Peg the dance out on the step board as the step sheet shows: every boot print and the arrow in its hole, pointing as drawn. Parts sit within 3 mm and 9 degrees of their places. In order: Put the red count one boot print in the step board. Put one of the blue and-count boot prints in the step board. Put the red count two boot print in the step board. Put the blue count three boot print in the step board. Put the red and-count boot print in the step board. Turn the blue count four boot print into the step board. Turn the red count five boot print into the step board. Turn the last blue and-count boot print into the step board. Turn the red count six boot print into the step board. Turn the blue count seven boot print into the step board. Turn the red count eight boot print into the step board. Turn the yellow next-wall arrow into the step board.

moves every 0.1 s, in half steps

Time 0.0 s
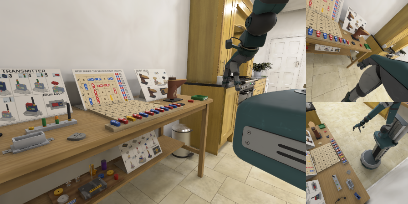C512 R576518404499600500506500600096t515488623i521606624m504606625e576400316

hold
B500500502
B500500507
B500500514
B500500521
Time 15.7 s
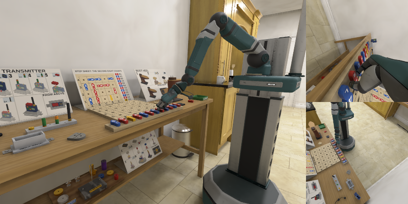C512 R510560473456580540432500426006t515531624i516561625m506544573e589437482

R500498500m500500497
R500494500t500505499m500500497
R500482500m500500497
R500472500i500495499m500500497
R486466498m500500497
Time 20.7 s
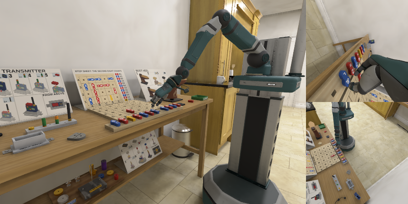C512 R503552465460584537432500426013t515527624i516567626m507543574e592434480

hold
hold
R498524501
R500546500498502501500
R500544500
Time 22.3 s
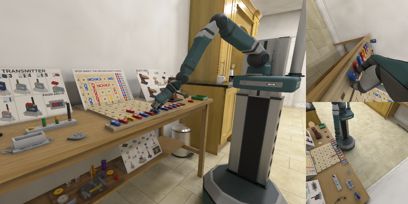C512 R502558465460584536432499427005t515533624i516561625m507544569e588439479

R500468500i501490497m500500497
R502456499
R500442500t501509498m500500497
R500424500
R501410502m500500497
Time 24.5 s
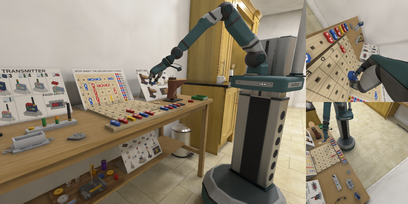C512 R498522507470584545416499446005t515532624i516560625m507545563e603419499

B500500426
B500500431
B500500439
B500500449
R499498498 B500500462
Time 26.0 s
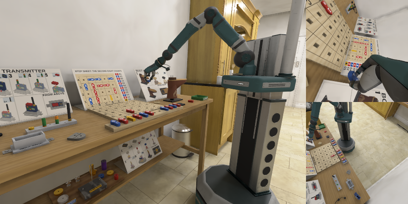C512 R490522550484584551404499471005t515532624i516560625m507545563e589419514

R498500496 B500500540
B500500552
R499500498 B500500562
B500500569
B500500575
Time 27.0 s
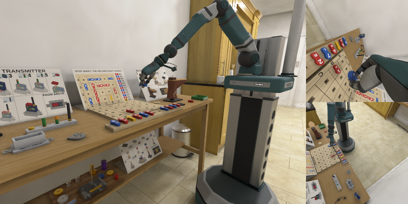C512 R486522469462584538429499430005t515532624i516560625m507545563e590419482

B500500552
B500500540
R500500500 B500500527
R498500501 B500500513
R499500503
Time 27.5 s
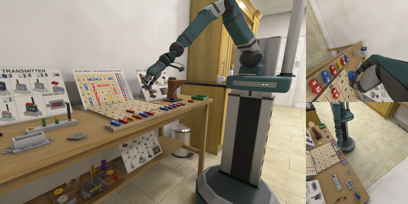C512 R491522447457584533438499421005t515532624i516560625m507545563e593419474

hold
hold
hold
R477508504500502500500
R451518509500504500500
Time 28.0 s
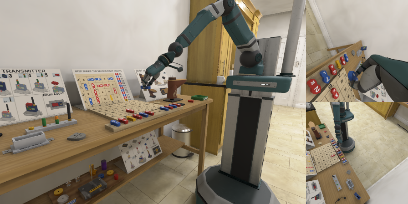C512 R488523448458584533437499422005t515532624i516560625m507545563e592420474

R429538512500506500500
R418554513500506500500
R414564513500506500500
R414568513500506500500
R417572511
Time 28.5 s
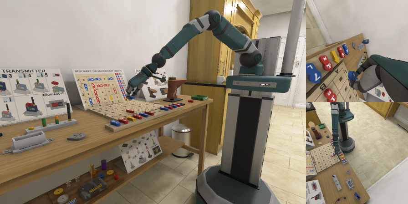C512 R467538452461585535433500425005t515532624i516560625m507545563e576438473

R424572512501504502500
R441566509499504503500
R457554506
R477532502
hold
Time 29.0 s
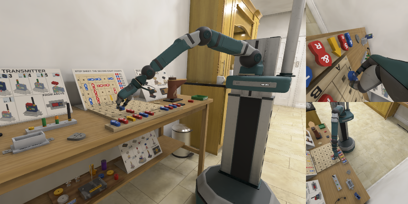C512 R455551454461585536432500427005t515532624i516560625m507545563e566457473

hold
hold
R500516500500498504500
R500528500501496508500
R500530500501496508500
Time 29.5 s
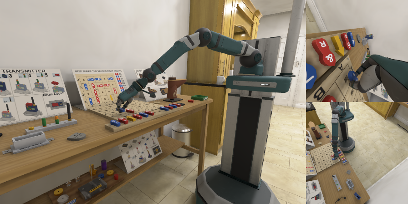C512 R455555453457583536433498426005t515532624i516560625m507545563e565459473

R499520498
R502514499
R502510499
R500510500
R498510501
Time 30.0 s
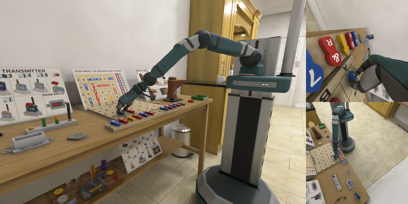C512 R455559453456582536433497426005t515532624i516560625m507545563e565462473

R498510501500500500500
R500508500
hold
R500502500
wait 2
Rt501507498i501493498
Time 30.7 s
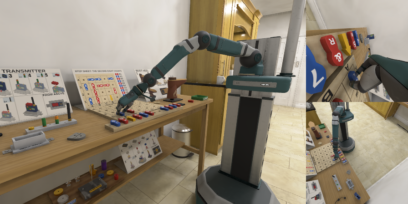C512 R455560453456582536433497426005t515532624i516561625m507545563e564463473

R500498500t500502499i500498499
R500494500t500499500i500501500
R500488500t500497500i500503500
R500476500t500497500i500503500
R503466501
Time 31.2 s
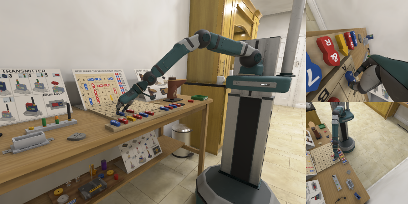C512 R455556453456582536433497426010t515529624i516564625m507545563e565461473

R521466502499500498500t500498500i500502500m500499503
R541470503m500499507
R564476506498500496500i499502500m500498507
R583482509498502495500m500500504
R594490508498502495500m499500502
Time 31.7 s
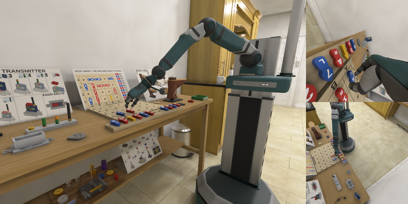C512 R470550455458584535433497426012t515528624i515567625m507543570e571446473

R598494508499500494500m499500502
R598500508499500492500
R592506509m500500502
R574516508498502495500m500500502
R555522506
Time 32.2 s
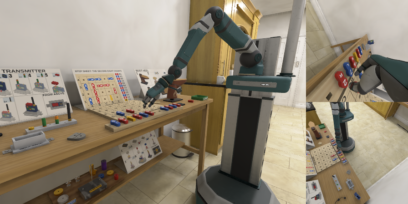C512 R493552456462586534432499427012t515528624i515567625m506542573e579433474

R530516504500500496500m500501502
hold
hold
hold
R501518502501500502500
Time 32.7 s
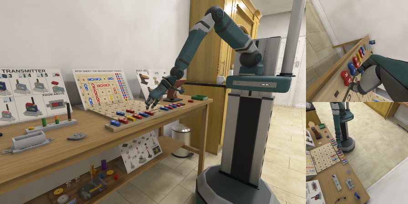C512 R495553457463586534432500426012t515528624i515567625m506543574e579432474

R501536502
R500534500
R500522500t500504500i500495500
R500510500
R500506500i500495500
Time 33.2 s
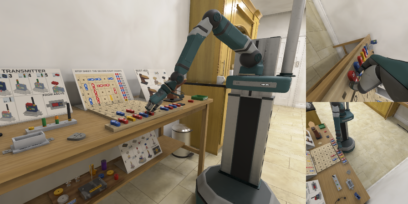C512 R495560457462586534432499426008t515531624i515564626m506543574e576437473

Rt500503500i500497500
Rt500503500i500500499
Rt501500500i500498499
Rt501503499i501493498m500500499
Rt501507498i502489498m500500497
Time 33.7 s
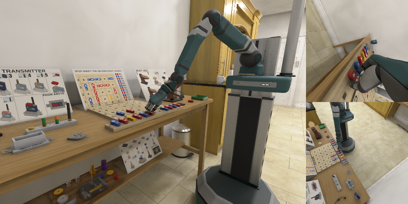C512 R495560457462586534432500426006t515532624i515562625m506544574e576437473

R500496500t500508498
R502488499t500508498m500500497
R502478499i501491497m500500497
R499468503501500502500t500508498m500500497
R481464511502500504500m500500497
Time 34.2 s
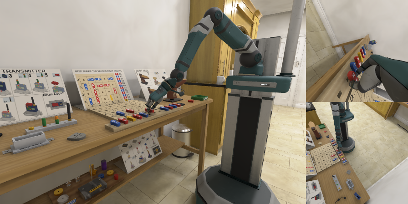C512 R495555457461586534433499426005t515532624i516560625m506544569e578434474

R459466521504502505500t501509497m500500497
R433474532505502506500
R418482541509502509500m500500497
R409488547509500511500i501491497m500500497
R406492549511500510500
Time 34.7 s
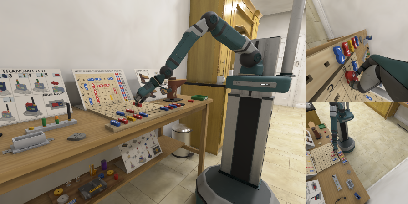C512 R475549467456580540432499427005t515532624i516560625m507544564e575438478

R404498550511500510500m500501498
R409504547509500511500
R426514540509500509500
R445520529508500507500
R470516516
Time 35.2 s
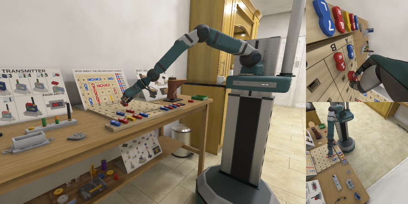C512 R456552478451574546432500427005t515532624i516560625m507545563e566452482

hold
hold
hold
R499514498499500503500
R497526497498500505500
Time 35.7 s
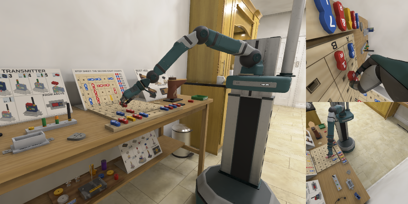C512 R455554478450573546432499427005t515532624i516560625m507545563e566454483

R499528498
R499520498
R500514500
R500512500
R498510501
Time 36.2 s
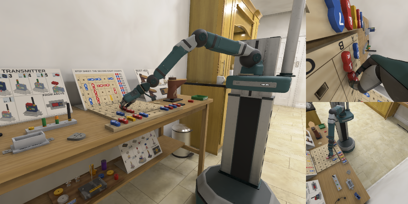C512 R455558477449573546432498427005t515532624i516560625m507545563e564458482

R497508503
R497508503
R497508503501500502500
hold
R498504501
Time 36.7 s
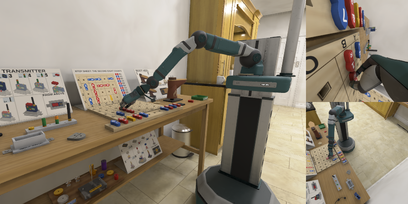C512 R454560478448572546432498427005t515532624i516560625m507545563e564460483

R500502500
hold
Rt501507498i501494498
R500500500t500502499i500498499
R500498500t500499500i500501500
R500494500t500497500i500503500
R500488500t500497500
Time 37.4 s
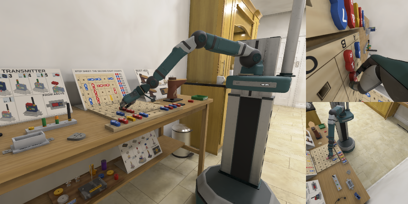C512 R454559478448572546432498427009t515530624i516563625m507545563e564460483

R500476500
R503466501499500498500t500495500i500506500m500500502
R520462506498502496500t500494500i499507500m500500504
R541466514496506495500m500500506
R567470522490510493500i500503500m500500506
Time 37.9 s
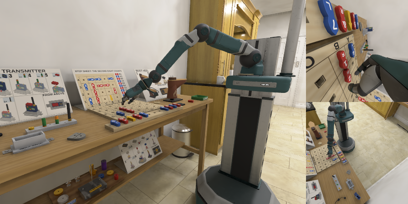C512 R460551480451574546430498429019t515523624i515570625m507545568e567451483

R587476529487514491500
R600482532486516489500
R603486535486516489500t500499501m500500502
R603490535486518489500
R604494536485518487500m500500502
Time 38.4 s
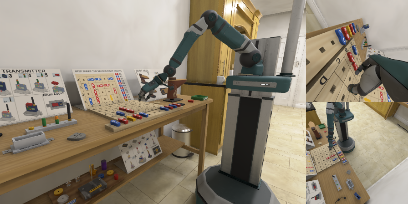C512 R487547487464584542420496440021t515522625i515571625m507544572e577433487

R604498536487518486500
R604500536488520488500
R604502536486520489500m500499501
R604504536486522489500
R601508535486522489500m500499501
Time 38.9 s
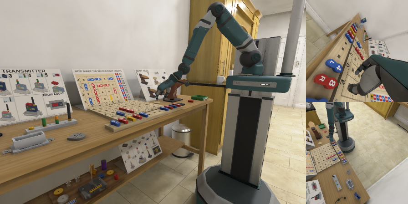C512 R514548495479591536410497456020t515522625i515571625m507544574e588421491

R596514533489522490500
R579522528491518491500
R558526522492514493500
R530518513
R512508508
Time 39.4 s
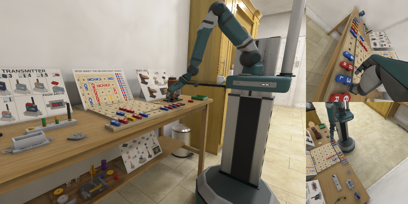C512 R530553500488594532406499467020t515522625i515571625m507543574e591419494

hold
hold
R498518501500500500500
R498536501
R498534501
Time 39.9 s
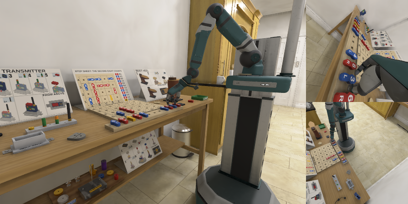C512 R530558501489594532406500467020t515522625i515571625m507543574e588421495

R498520501t501506500i500496501
R500510500
R500506500t501506500i500495500
Rt500505500i500493500
Rt500502499i500496499
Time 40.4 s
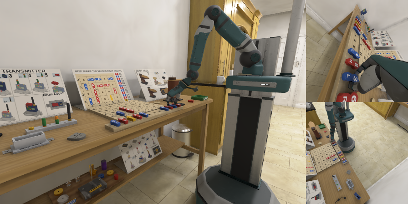C512 R530560501489594532406500467013t515527625i515567626m507543574e585424495

Rt500506498i501492498m500500499
Rt501510497i502489497m500500497
Rt501512497
R500494500i501489497m500500497
R500488500m500500497
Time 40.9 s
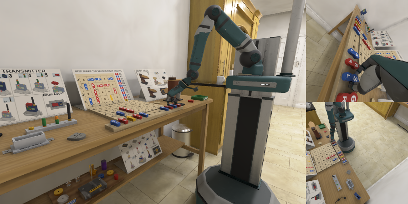C512 R530559501489594532406500467012t515528624i515566626m507543571e585424495

R500478500m500500497
R497470499m500500497
R481464502
R459464505500502500500m500500497
R430468510
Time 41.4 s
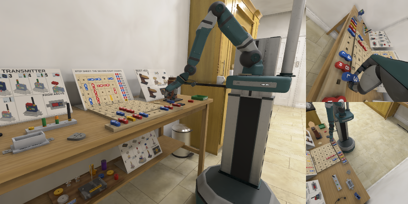C512 R524551501489594532405500468012t515528624i515566626m507544566e590419494

R411472512m500500497
R400476512
R396478512
R394482513t500511497m500501499
R392486513
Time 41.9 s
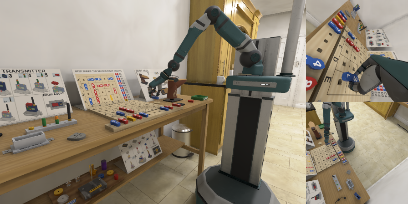C512 R500546504489594532405500468012t515528624i515566626m507544564e585424495

R392490513501500502500
R394492513
R394494513
R393496511
R396500512
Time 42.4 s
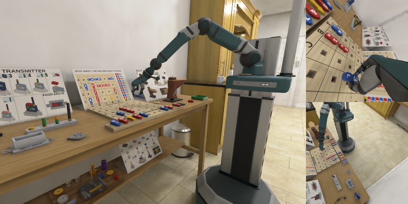C512 R469544508490594532405501468012t515528624i515566626m507545563e573439497

R400506512
R417516511
R440522507
R469516503
R489506500
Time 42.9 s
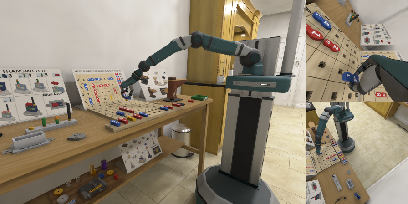C512 R453547511489594532405500468012t515528624i515566626m507545563e564458498

hold
R501500497501498502500
hold
R500500500
R501500502 B501500501
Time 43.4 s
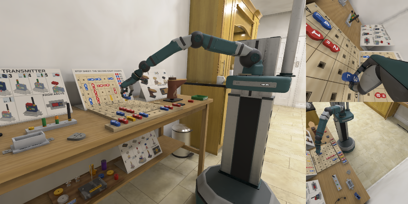C512 R453547510488594533405500467012t515528624i515566626m507545563e564458498

B508500501
B522500501
R497502499 B538500501
B550500501
B557500501
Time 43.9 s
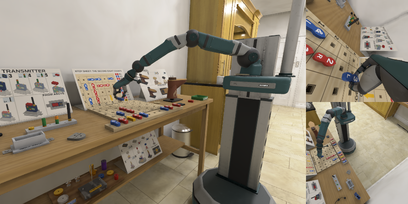C512 R444547500488594533406500467012t515528624i515566626m507545563e555458487

B558500502
B554500502
B544500501
B531500501
B516500501
